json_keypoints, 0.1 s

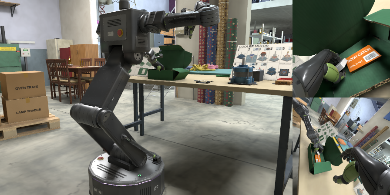R 393 -239 1105, 22 27 -94, 60 72 35, 68, tips 15 5 124, 21 88 125, 4 88 125, -13 89 122, -27 91 109. L 488 63 797, 4 -7 -100, -100 1 -4, 20, tips 16 -33 121, 21 -66 124, 4 -69 124, -12 -75 121, -27 -90 109. Base. Camera -1024 -1040 968, 75 63 -18, 64 -77 -1
{"right": {"points": [366.1, -271.1, 1217.5, 366.2, -270.6, 1089.7, 419.5, -207.3, 1120.5], "thumb": [14.8, 5.1, 124.2], "index": [21.0, 88.4, 125.3], "middle": [4.4, 88.4, 125.1], "ring": [-13.0, 89.1, 121.6], "little": [-27.5, 91.0, 108.6]}, "left": {"points": [483.3, 71.2, 916.3, 467.8, 63.3, 795.9, 508.0, 62.7, 797.4], "thumb": [16.0, -32.5, 121.3], "index": [21.1, -66.1, 124.2], "middle": [4.3, -69.3, 123.9], "ring": [-12.1, -75.4, 121.1], "little": [-27.2, -89.7, 109.0]}, "base": [0.0, 0.0, 0.000]}

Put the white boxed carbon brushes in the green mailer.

{"right": {"points": [366.1, -271.2, 1217.4, 366.5, -270.5, 1089.6, 419.4, -207.5, 1120.3], "thumb": [15.1, 5.7, 124.3], "index": [21.0, 88.6, 125.3], "middle": [4.5, 88.5, 125.1], "ring": [-13.0, 89.3, 121.6], "little": [-27.5, 91.2, 108.9]}, "left": {"points": [483.5, 70.9, 916.4, 450.7, 63.2, 795.3, 525.4, 62.1, 798.2], "thumb": [15.0, -10.5, 124.3], "index": [21.1, -85.1, 125.2], "middle": [4.3, -86.3, 124.9], "ring": [-12.1, -89.4, 121.1], "little": [-28.2, -102.7, 103.0]}}
